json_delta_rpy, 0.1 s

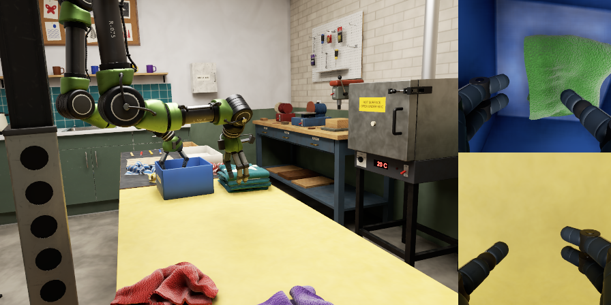R 455 -157 952, 10 -2 -99, -4 -100 2, 56, tips 0 -37 145, 12 36 147, -12 36 146. L 409 303 900, 1 0 -100, 99 -17 1, 55, tips 0 37 145, 12 -35 146, -12 -35 146. Base. Camera -110 -1116 1227, 49 86 -17, 87 -50 -4

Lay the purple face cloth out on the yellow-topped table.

{"left": {"position": {"x": -0.4, "y": 0.0, "z": 1.4}}}
